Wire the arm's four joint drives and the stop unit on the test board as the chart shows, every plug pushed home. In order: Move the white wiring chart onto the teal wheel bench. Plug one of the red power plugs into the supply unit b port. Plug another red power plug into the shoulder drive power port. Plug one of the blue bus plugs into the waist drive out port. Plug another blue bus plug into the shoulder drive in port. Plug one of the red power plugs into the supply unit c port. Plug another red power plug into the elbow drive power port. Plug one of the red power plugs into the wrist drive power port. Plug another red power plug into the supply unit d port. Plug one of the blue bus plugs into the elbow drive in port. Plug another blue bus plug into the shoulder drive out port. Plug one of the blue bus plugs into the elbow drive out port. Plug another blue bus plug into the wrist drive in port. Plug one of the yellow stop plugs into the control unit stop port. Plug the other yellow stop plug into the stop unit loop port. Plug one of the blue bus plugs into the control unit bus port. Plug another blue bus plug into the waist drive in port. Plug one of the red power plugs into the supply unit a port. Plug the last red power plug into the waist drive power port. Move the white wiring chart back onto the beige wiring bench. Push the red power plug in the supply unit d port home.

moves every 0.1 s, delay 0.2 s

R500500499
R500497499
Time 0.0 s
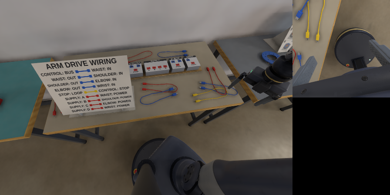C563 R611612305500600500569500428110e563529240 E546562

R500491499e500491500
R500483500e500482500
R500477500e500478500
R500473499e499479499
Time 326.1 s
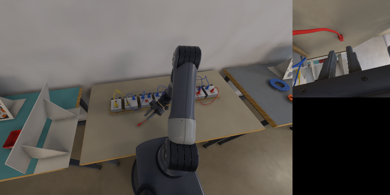C555 R501685332429554454554500416023e541571341 E490554

hold
hold
R489503492500501500505
R479508485
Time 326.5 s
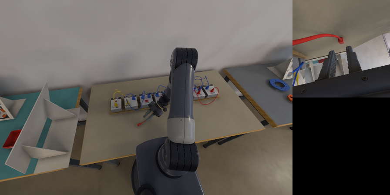C555 R500687331429553454554500416023e540573342 E490554

R477511484
R482512487
R488511491
R493510495
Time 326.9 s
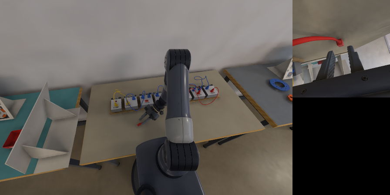C555 R492691325429553455554500416028e534575344 E490554

R497507497
R499504498
hold
R500500500
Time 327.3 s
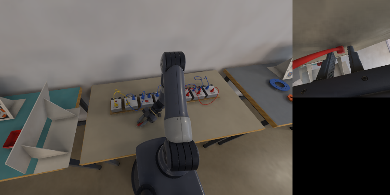C555 R489695323429553455554500416028e530579346 E490554

hold
hold
R501500499500500500472
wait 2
R500499500
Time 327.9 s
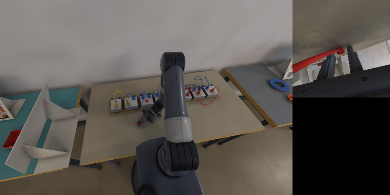C555 R489695324429553455554500416022e530580346 E490554

R500497500
R501488500
R501477500501500499500
R501470502504500493500
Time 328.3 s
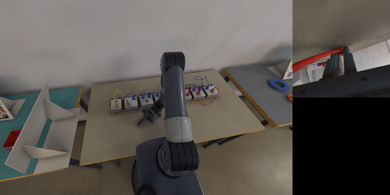C555 R489695324429553455554500416012e530579346 E490554

R502469503508499487500
R503468504510498484500
R503470506510498484500
R503470508511498485500
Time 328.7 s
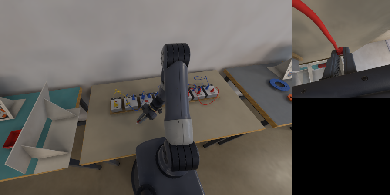C555 R489683325435563458554500416012e528563335 E490554

R503470508511498485500
R504470510511498484500
R505471512511498484500
R505473515511498484500
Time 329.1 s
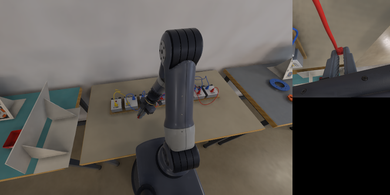C555 R490670328453583469556500417012e524544314 E490554

R506475518511498485500
R507478521511498485500
R509481524511498484500
R509486527511499484500
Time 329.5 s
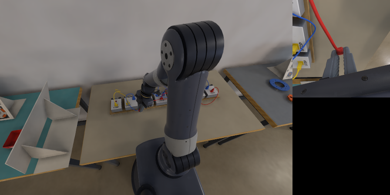C554 R492658335475595483558500419012e523536296 E490554

R510490529512499485500
R510494530512498485500
R510497530512498485500
R510500530512498485500
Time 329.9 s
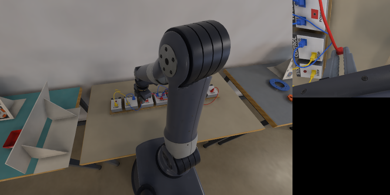C554 R496652346499600499560500420012e522534292 E490554

R510503530512498485500
R509510527512498485500
R508518522513498485500
R506526515512498486500
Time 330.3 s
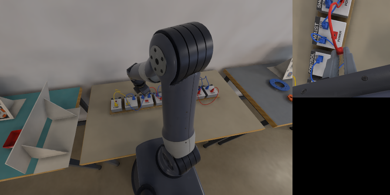C554 R500652360521596516562500422012e517537296 E490554

R504532508510498489500
R503535503506499493500
R502533500
R502526499
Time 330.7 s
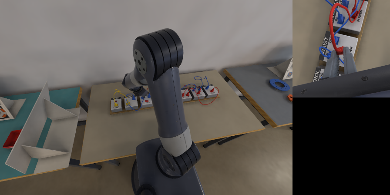C555 R503662367539586533564500423012e507544306 E490554

R502516499
R502507499
hold
hold
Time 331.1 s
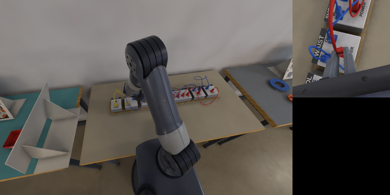C555 R503674367541585534564500424012e502550313 E490554

hold
R500504500
R500508501
R500507500
R501505499501500501500
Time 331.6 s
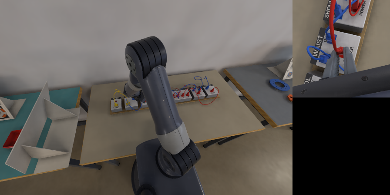C554 R503675368541585534564500424012e501551314 E490554

R501504499
R501504500
R501505500
R501505500
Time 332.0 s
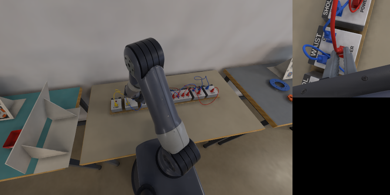C555 R503678368540585535564501424012e500553315 E490554

R501504500
hold
hold
R501505500
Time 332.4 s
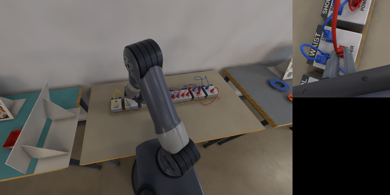C554 R503679368541584535564501424012e499554316 E490554

R501508500
R501510500
R501510500
R501509500
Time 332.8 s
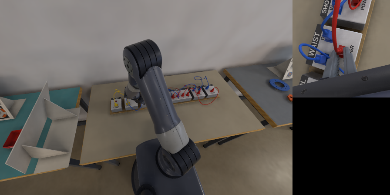C554 R503680368541584535564501424012e499554317 E490554

hold
R501506500
R501503500
R501500500
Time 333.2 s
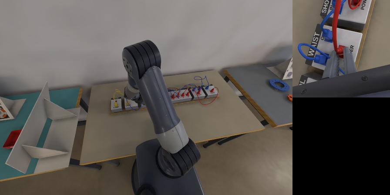C554 R503680368541584536564501424012e498555317 E490554

R501498500
hold
R501498500500500500500
hold
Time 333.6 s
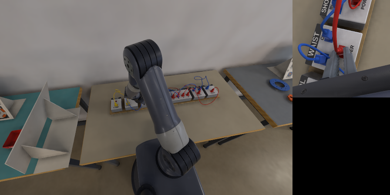C555 R503680368540585535565500424012e499554316 E490554

hold
R501498500500500500514
R501498500500500500511
hold
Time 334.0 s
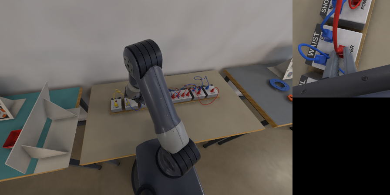C555 R503680368540585534564500424012e499554317 E490554

hold
R499494498
R497484496
R495470494
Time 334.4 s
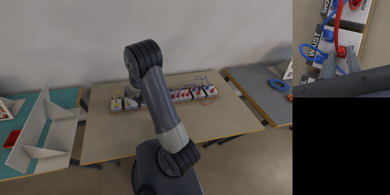C555 R503680368540585534564500424023e499554316 E490554

R492457492
R491450491500499500500
R491449491500497501500
R491449492500495503500
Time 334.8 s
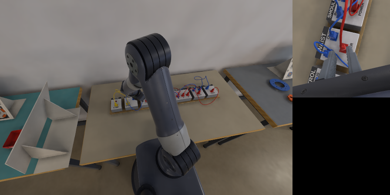C555 R500665365540585535565500424023e503547308 E490554

R490447493500492505500
R490448493499489506500
R488450493499488507500
R483450492499488507500
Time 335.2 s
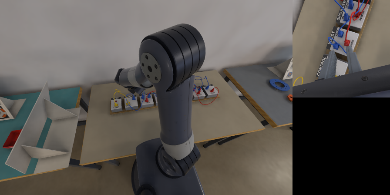C554 R495642362532587538572504431023e513536292 E490554

R478454490498489506500
R471460488498489506500
R463466485498488507500
R458474482498488507500
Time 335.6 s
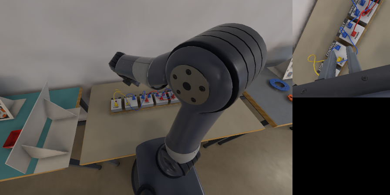C554 R486621358516590541583511444023e524531277 E490554

R454481480498488507500
R451487479497488507500
R449492479497489507500
R449495479497489507500
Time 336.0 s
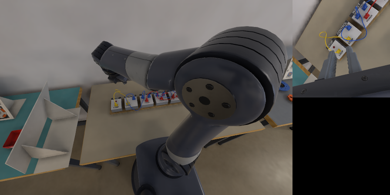C554 R467610350499592540590518460023e526530272 E490554

R449497479496489507500
R449499479496489507500
R448500478496488507500
R449501478496488506500
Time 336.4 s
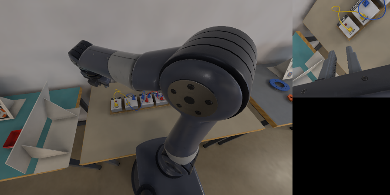C554 R445608341484593534593525474023e521531274 E490554

R450501479496489506500
R448501478496489507500
R449500478495489507500
R449501478495489506500
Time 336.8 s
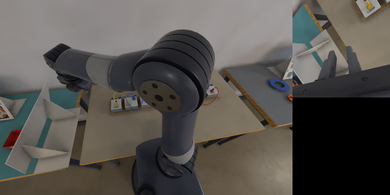C554 R422608331471593525594532489023e512533277 E490554

R451501479495490506500
R450501478494490506500
R450501478494490505500
R450502479495490505500
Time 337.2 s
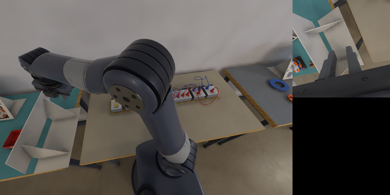C554 R399608322460591512592540501023e500537280 E490554

R451502479494490505500
R456504481494491505500
R465508485495492504500
R477511490497495503500
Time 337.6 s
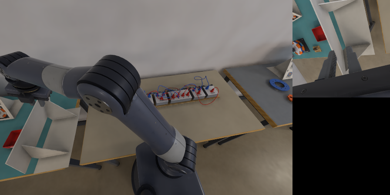C554 R377609312454589498588546511023e485546283 E490554

R491512496499498502500
R499509499
hold
hold
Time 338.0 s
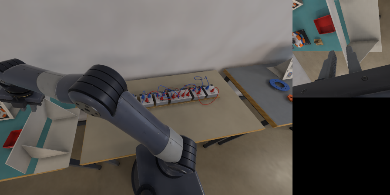C554 R369614309451587492585550515023e477553285 E490554

hold
R497506499500500500527
R493514498
R489522497
R487524497
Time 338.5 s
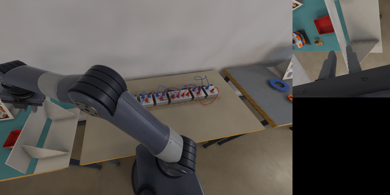C554 R368616309451587492585550515023e476554285 E490554

R488522497
R491518497
R495511498499500501500
R497507499
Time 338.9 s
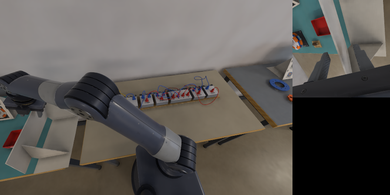C554 R363626307451587492586550515050e470559285 E490554

R499503500
hold
hold
R501499500500500500460
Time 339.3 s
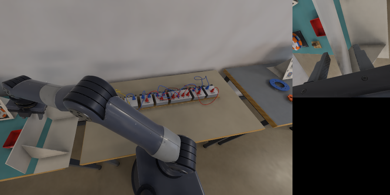C554 R360630307451586491585550515050e468562286 E490554

R501499500500500500460
R502499500500500500460
hold
R501499499
hold
R501499500500500500460
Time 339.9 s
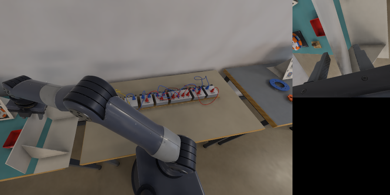C554 R360630307451586491585550515049e468562286 E490554

R501499500500500500464
hold
hold
hold
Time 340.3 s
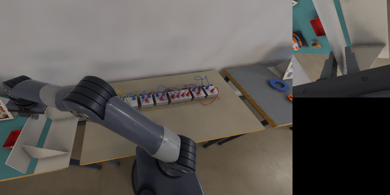C554 R360630307451587491585550515014e468562286 E490554

hold
R502498500
R502493500
R503486500501499500500
R504475499501497501500
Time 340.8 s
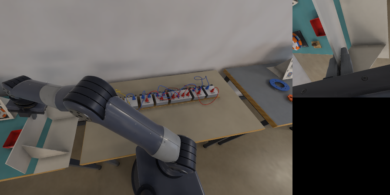C554 R360630307451587491585550515003e468562286 E490554

R508468499500494501500
R516469501499489501500
R523476502500484501500
R526485501500482501500
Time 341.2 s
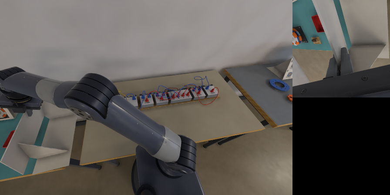C554 R363620307453587487584549521003e470560286 E490554

R526490501500481501500
R526495502500482501500
R527496503500482501500
R528497502500482501500
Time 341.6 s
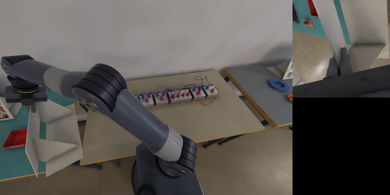C554 R374614307457587474575550544003e476555289 E490554

R528499503500481500500
R528500503500481500500
R528501503500482501500
R528501504500482501500
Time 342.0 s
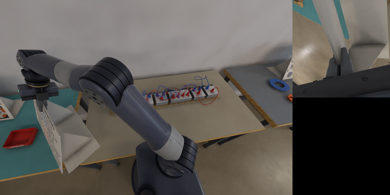C554 R385614309467587463559550564003e480553291 E490554

R529502504500481500500
R528503504500481500500
R528503505500482500500
R529504505499482500500
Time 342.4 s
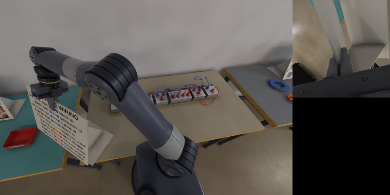C555 R397616310478587455538550578003e482552294 E490554

R529504505499482500500
R528504505499482501500
R528503505500482501500
R529503506500482500500
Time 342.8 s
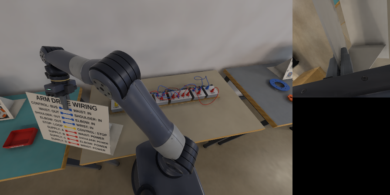C555 R409618313492587451514550585003e484552296 E490554

R531503506500482500500
R537504507499486500500
R544504509499492500500
R551503510
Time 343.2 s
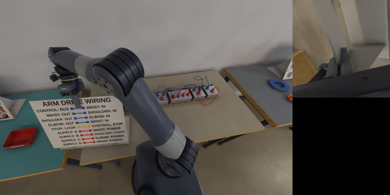C555 R422620315505587451490550586003e486550297 E490554

R553502510
R555501510
R555500510
R555499509
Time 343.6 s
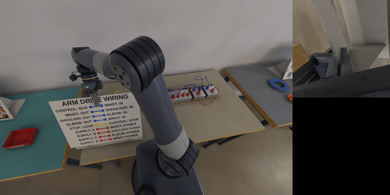C555 R444622320507587451486550586003e497543296 E490554

R553499509
R547499508
R541500507
R530504505
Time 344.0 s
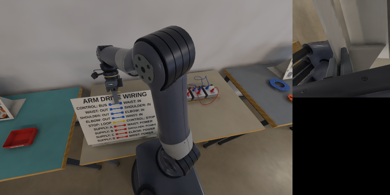C555 R467623324507587451486550586003e510537293 E490554

R522509504
R512512502
R506512501
R502510500
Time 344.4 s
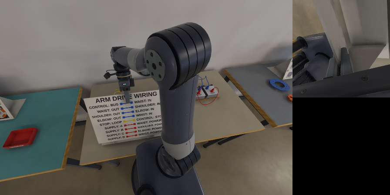C555 R479626326508587451486550586003e516536292 E490554

R501506500
hold
R501500500
hold
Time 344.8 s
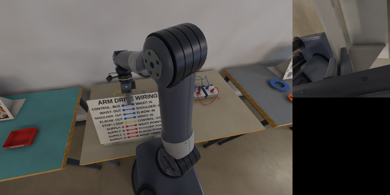C555 R480630326508587451486550586003e515536294 E490554

hold
R501500499499500500529
hold
hold
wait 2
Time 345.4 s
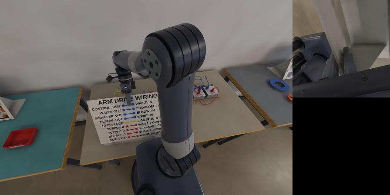C555 R480630326509586450487550585017e514537294 E490554

hold
R501494502
R500484506
R499471512
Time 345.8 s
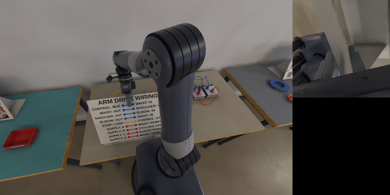C555 R480630326508586450487550585032e514537294 E490554

R499459518
R505456521501501501500
R516459522502505503500
R529471521503508505500
